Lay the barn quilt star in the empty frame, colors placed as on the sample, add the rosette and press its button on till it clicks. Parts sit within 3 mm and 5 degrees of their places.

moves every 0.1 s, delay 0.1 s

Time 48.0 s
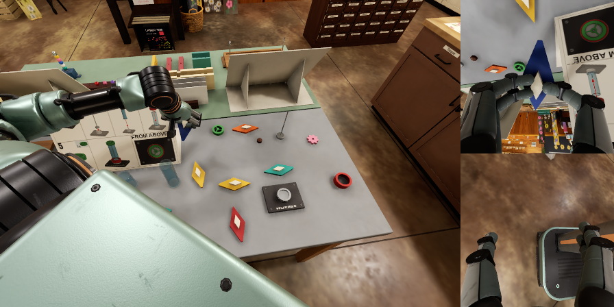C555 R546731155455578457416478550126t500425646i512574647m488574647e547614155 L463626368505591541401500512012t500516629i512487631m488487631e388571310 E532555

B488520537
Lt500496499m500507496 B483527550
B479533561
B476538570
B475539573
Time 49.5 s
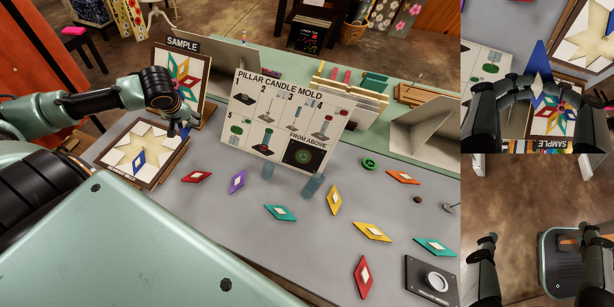C555 R546731155455578457416479550126t500425646i512574647m488574647e548614155 L463626368505591541401500512012t500516630i512488631m488488631e389571310 E532555

L503499500
hold
hold
hold
hold
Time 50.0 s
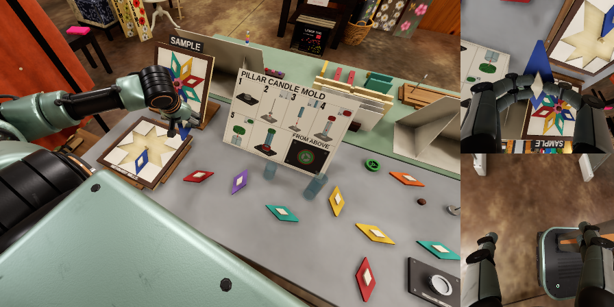C555 R545731155455578457416478550126t500425646i512574647m488574647e546614155 L462626368505591541401500512012t500516630i512488631m488488631e388571310 E532555

hold
hold
L499500506500499500500
L495502514500498499500
L490505526500496498500
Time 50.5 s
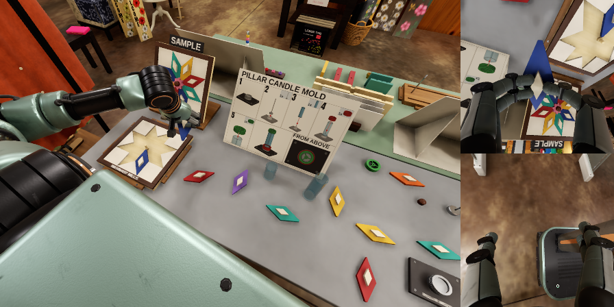C555 R545731155455578457416478550126t500425646i512574647m488574647e546614155 L462627370504591541401500511012t500516630i512488631m488488631e389574310 E532555

L485507536500495498500
L481510544500492497500
L476512549500489497500
L470514548500486497500
L464515542501484497500
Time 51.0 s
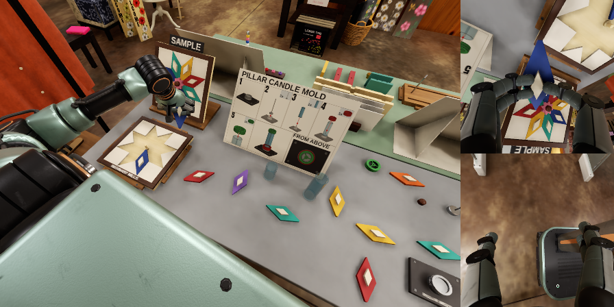C555 R545731155455578457416478550126t500425646i512574647m488574647e547614155 L452632391503591541400505497012t500516630i512488631m488488631e396588310 E532555

L456515529501482497500
L448517517499480497500
L445515501495480496500
L445514488490482495500
L445512479484484493500
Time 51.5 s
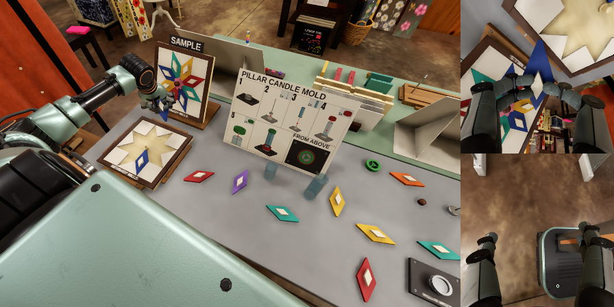C555 R545731155455578457416478550126t500425646i512574647m488574647e547614154 L427641400496593536407510465012t500517630i512488631m488488631e390576310 E532555

L449512475480485492500
L456516478479487491500
L465524481480488491500
L479531486482490491500
L489533491486491494500
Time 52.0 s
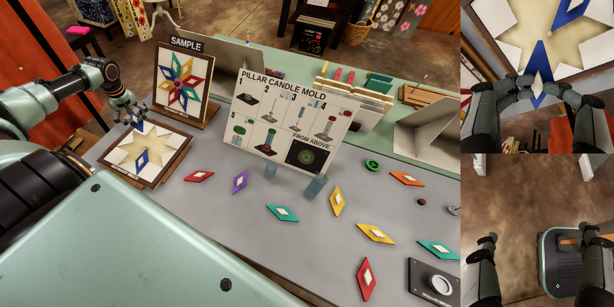C555 R545731155455578457416478550126t500425646i512574647m488574647e547614155 L404651390506600503420507441012t500517630i512488631m488488631e392578311 E532555

L498532496491494496500
L501527498495496499500
L502518499498498500500
L501509499
hold
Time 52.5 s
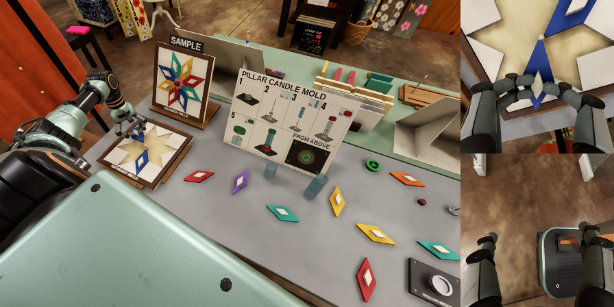C555 R545731155455578457416478550126t500425646i512574647m488574647e547614154 L403664388512599492425504433012t500517630i512488631m488488631e402590315 E532555

hold
hold
hold
hold
L500499499
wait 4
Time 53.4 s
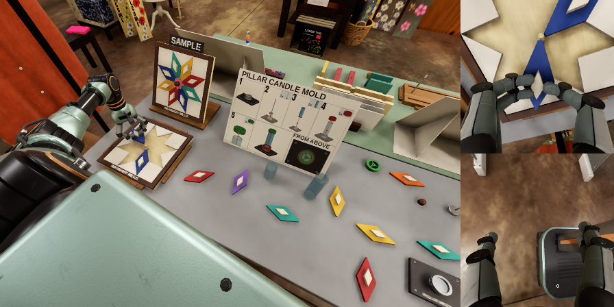C555 R545731155455578457416478550126t500425646i512574647m488574647e547614155 L403665388512599492425504433012t500517630i512488631m488488631e402590315 E532555

L500500499499500501500
L499501499
L499503499499500501500
L500504500
L501505500
L500504500
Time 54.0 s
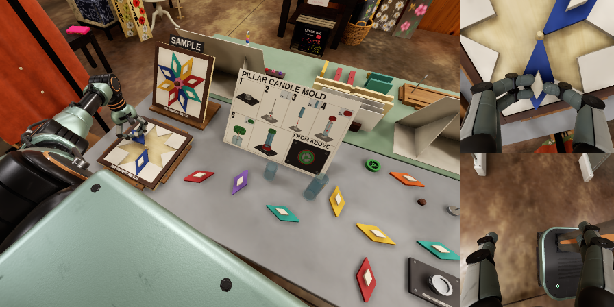C555 R545731155455578457416478550126t500425646i512574647m488574647e547614155 L403667388511599491425502433012t500517630i512488631m488488631e405591316 E532555

L500503500501499502500
L499502500503500503500
L499503499504500504500
L500503499505500505500
L500504498506500505500
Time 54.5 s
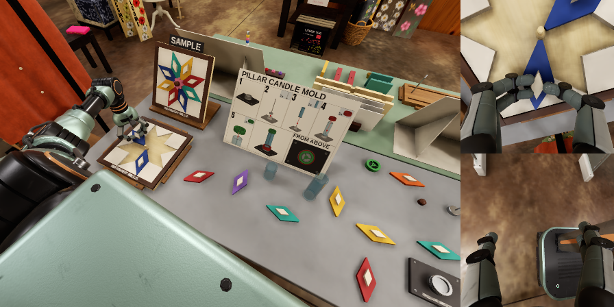C555 R545731155455578457416478550126t500425646i512574647m488574647e547614155 L402669388507600495426501433012t500517630i512488631m488488631e403592314 E532555

L500504498506500504500
L500503498
L500501499501500501500
hold
hold
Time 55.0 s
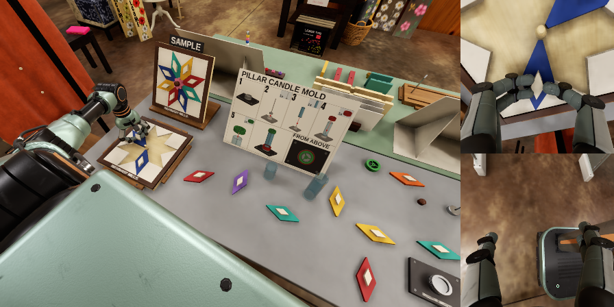C555 R545731155455578457416478550126t500425646i512574647m488574647e547614155 L402671388502600501425502433012t500517630i512488631m488488631e400592311 E532555

Li500505497m500505497
Lt500498499i500502499m500502499
Lt500501500i500499500m500499500
Lt500502500i500498500m500498500
Lt500504500i500497500m500497500
Lt500505500i500496500m500496500
Lt500505501i500494500m500495500
Lt500504500i500496500
hold
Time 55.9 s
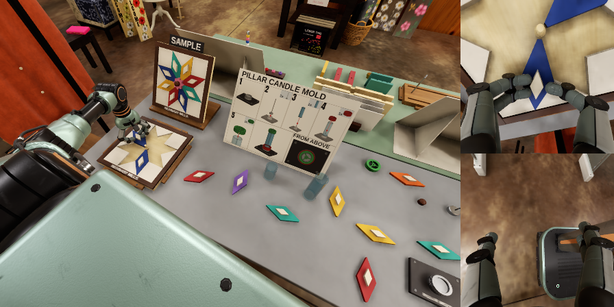C555 R545731155455578457416478550126t500425646i512574647m488574647e547614155 L402671388502600501425502433022t500521629i512482631m488482631e400592311 E532555

hold
hold
L501498499
Lt500500501
L500496499t500499501
L500493499t500501500i500496500m500496500
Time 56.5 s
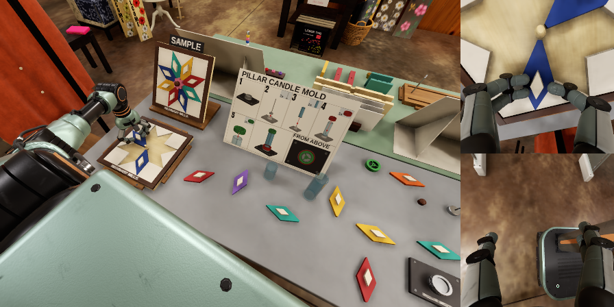C555 R545731155455578457416478550126t500425646i512574647m488574647e547614155 L402670388502600501425502433025t500523630i512481631m488481631e400592311 E532555

L500487500
L501481500m500496500
L502471500502503501500i500498500
L504463500505507502500
L512461503509511504500
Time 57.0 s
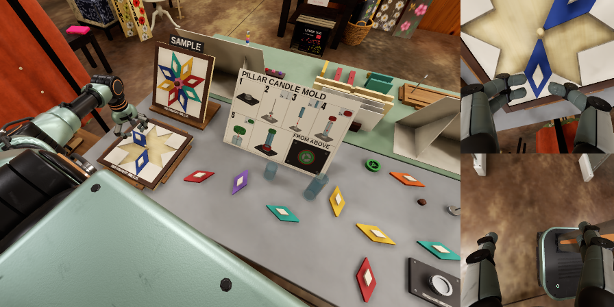C555 R545731155455578457416479550126t500425646i512574647m488574647e547614154 L403659388500600504422503437031t500524629i512477631m488477631e392582309 E532555

L520465505512513506500
L532472508515515507500
L548481511519520508500
L558489511518523507500
L563491509515526506500
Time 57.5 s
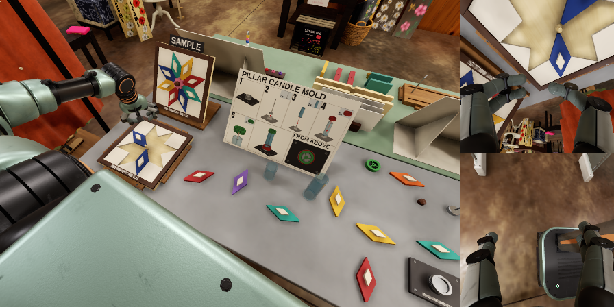C555 R545731155455578457416478550126t500425646i512574647m488574647e546614155 L421647394493594532406505465031t500525629i512477631m488476631e387567309 E532555

L562491503509526506500
L560491494505526505500
L560491484503526504500
L556491475502524504500
L551492470501520504500
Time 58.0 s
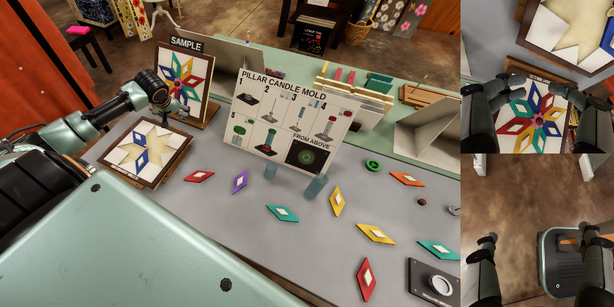C555 R545731155455578457416479550126t500425646i512574647m488574647e547614154 L452642389503590543401498511031t500525629i512477631m488476631e397593306 E532555

L543493470501515504500
L533495475501510503500
L523497482500507502500
L513498489
L505499495500501501500
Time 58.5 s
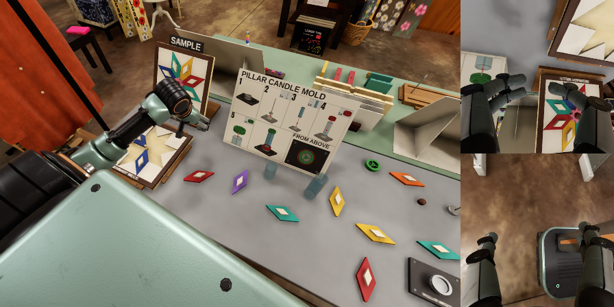C555 R545731155455578457416478550126t500425646i512574647m488574647e546614155 L468640379506590543404493528031t500525629i512477631m488476631e407607302 E532555

hold
hold
hold
B500498497
B502494489
B504487476
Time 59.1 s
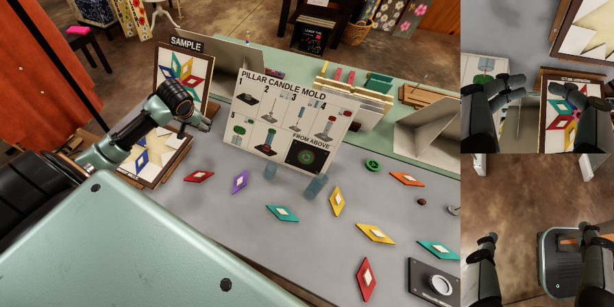C555 R546731155455578457416479550126t500425646i512574647m488574647e547614154 L468640378506590543404493528031t500525629i512477631m488476631e409608302 E532555

B505480462
B506473450
L504498498 B508467441
B509462431
B509459425
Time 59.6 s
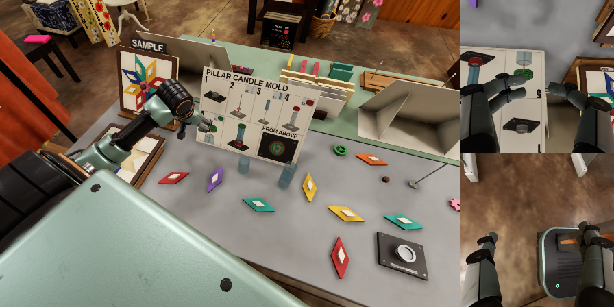C555 R546731155455578457416479550126t500425646i512574647m488574647e548614152 L468640378506590543404493528031t500525629i512477631m488476631e413608303 E532555

B509458421
B509456419
B509456419
B509459423
B509462429
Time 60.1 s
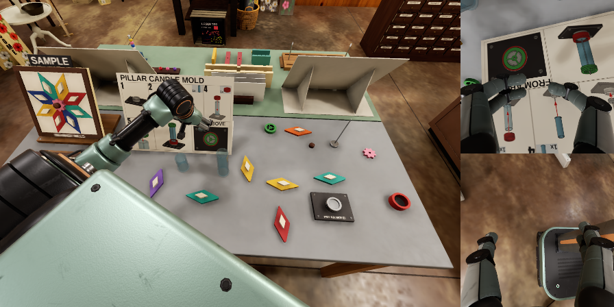C555 R545731155455578457416478550126t500425646i512574647m488574647e546614152 L468640378506590543404493528031t500525629i512477631m488476631e412608303 E532555

B508465435
B507470445
B506476455
B504483468
B502490480
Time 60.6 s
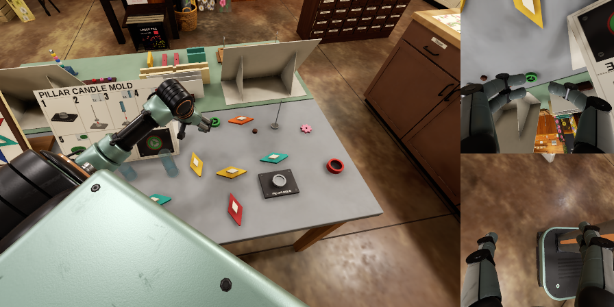C555 R545731155455578457416478550126t500425646i512574647m488574647e546614154 L468640378505590543404492528031t500525629i512477631m488476631e409608302 E532555

hold
hold
hold
hold
hold
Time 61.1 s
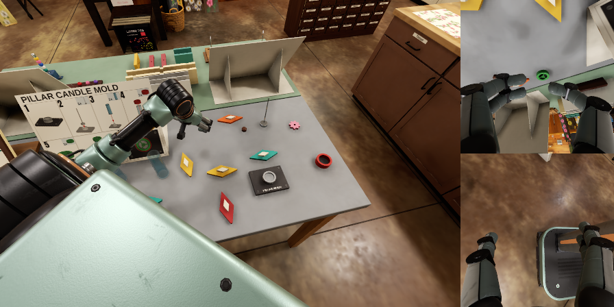C555 R546731155455578457416479550126t500425646i512574647m488574647e547614155 L468640378506590543404493528031t500525629i512477631m488476631e409608301 E532555

hold
hold
hold
L504500499500501500500
L511501498500503501500
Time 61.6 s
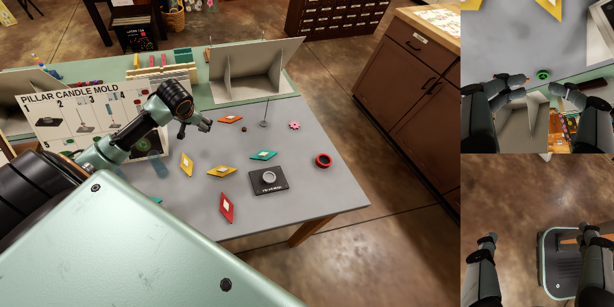C555 R545731155455578457416478550126t500425646i512574647m488574647e547614155 L468640378506590543404493528031t500525629i512477631m488476631e409608301 E532555

L522503496500506502500
L532504494501508503500
L544506492501513504500
L552508491501519504500
L557509491501523503500
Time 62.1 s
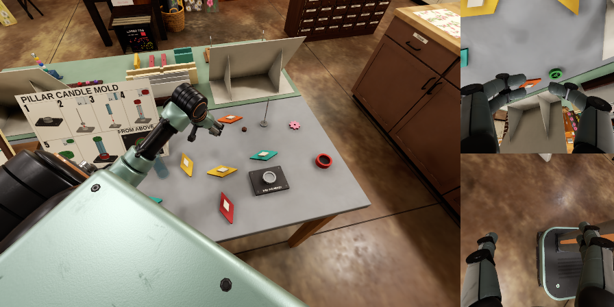C555 R545731155455578457416478550126t500425646i512574647m488574647e547614155 L484643376509590542411488543031t500525629i512477631m488476631e434623295 E532555

L558509490501525502500
L557508490500526503500
L557508491498527506500
L556508493492525510500
L553508494486522513500
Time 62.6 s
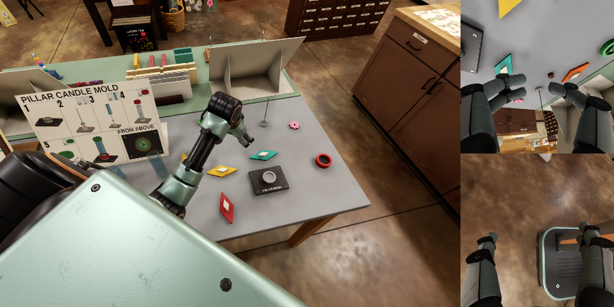C555 R545731155455578457416478550126t500425646i512574647m488574647e546614155 L513648371519592534440484578031t500525629i512477631m488476631e467625291 E532555

L545510495484519513500
L535514495485516512500
L523521497488513511500
L514527498490511509500
L506530498493509506500
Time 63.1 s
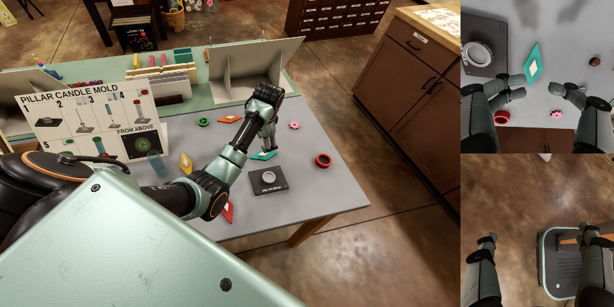C555 R545731155455578457416478550126t500425646i512574647m488574647e546614155 L532656368504600506468496595031t500525629i512477631m488476631e486613302 E532555

L502528499496507503500
L500519499
L499509500
L499503500
hold
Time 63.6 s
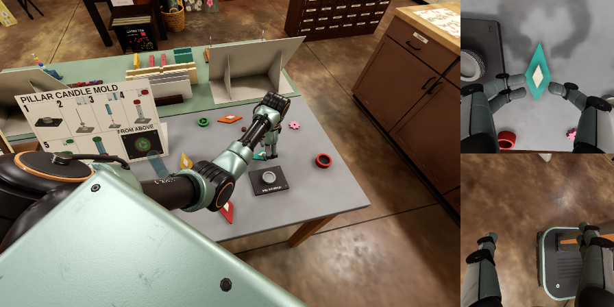C555 R545731155455578457416478550126t500425646i512574647m488574647e546614155 L533667368500600500476500597031t500525629i512477631m488476631e487612304 E532555

hold
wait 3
L498499499
L497499498
L498499499
hold
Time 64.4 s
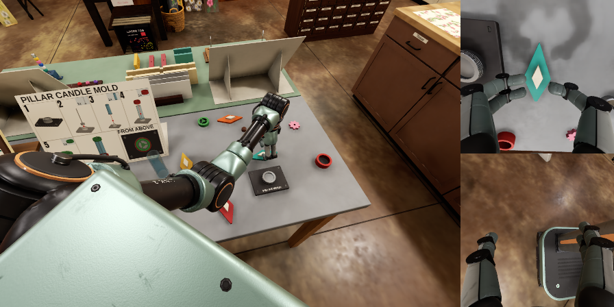C555 R545731155455578457416478550126t500425646i512574647m488574647e546614155 L533667368500600500476500597031t500525629i512477631m488476631e487612303 E532555

hold
L499505499
L498511498
L498514498
L498512499
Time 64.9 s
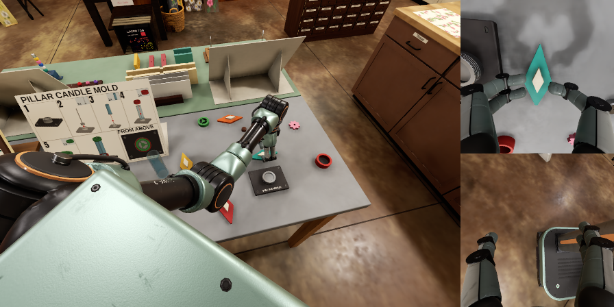C555 R545731155455578457416478550126t500425646i512574647m488574647e546614155 L533670368500600500476500597031t500525629i512477631m488476631e486613303 E532555

L499510499
L499506499
L499503499
hold
hold
Lt500495500i500505500m500504500
